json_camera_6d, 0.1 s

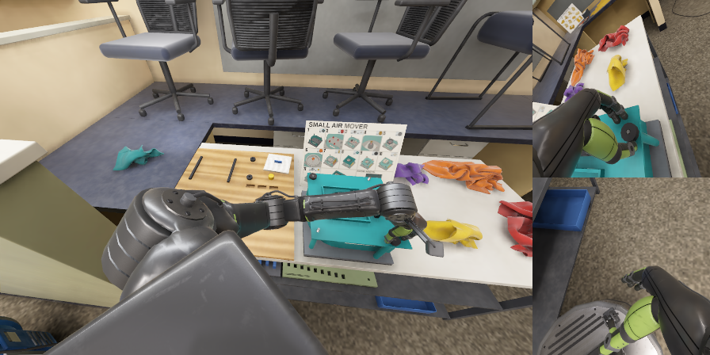R 259 783 532, -32 1 95, 83 47 28, 96, tips 15 -12 123, 21 106 124, 4 106 125, -13 107 122, -28 104 102. L 385 176 538, 2 69 73, -97 19 -16, 37, tips 18 -19 125, 24 -70 125, 6 -71 125, -10 -40 66, -21 -39 60. Base. Head 50 47. Camera 1425, 0 -69 -73
{"right": {"position": [0.259, 0.783, 0.532], "rotation": [0.446, -0.880, 0.161, 0.835, 0.474, 0.281], "gripper": 0.096, "thumb": [0.015, -0.012, 0.123], "index": [0.021, 0.106, 0.124], "middle": [0.004, 0.106, 0.125], "ring": [-0.013, 0.107, 0.122], "little": [-0.028, 0.104, 0.102]}, "left": {"position": [0.385, 0.176, 0.538], "rotation": [0.246, 0.700, -0.670, -0.969, 0.190, -0.157], "gripper": 0.037, "thumb": [0.018, -0.019, 0.125], "index": [0.024, -0.070, 0.125], "middle": [0.006, -0.071, 0.125], "ring": [-0.010, -0.040, 0.066], "little": [-0.021, -0.039, 0.060]}, "base": [0.000, 0.000, 0.000], "head": [0.877, 0.813]}

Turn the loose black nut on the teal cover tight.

{"right": {"position": [0.258, 0.782, 0.533], "rotation": [0.446, -0.880, 0.162, 0.835, 0.475, 0.280], "gripper": 0.096, "thumb": [0.015, -0.012, 0.123], "index": [0.021, 0.106, 0.124], "middle": [0.004, 0.106, 0.125], "ring": [-0.013, 0.107, 0.122], "little": [-0.028, 0.104, 0.102]}, "left": {"position": [0.363, 0.173, 0.542], "rotation": [0.247, 0.699, -0.671, -0.969, 0.193, -0.155], "gripper": 0.032, "thumb": [0.015, -0.023, 0.124], "index": [0.024, -0.070, 0.125], "middle": [0.006, -0.071, 0.125], "ring": [-0.010, -0.040, 0.066], "little": [-0.021, -0.039, 0.060]}, "base": [0.000, 0.000, 0.000], "head": [0.877, 0.813]}
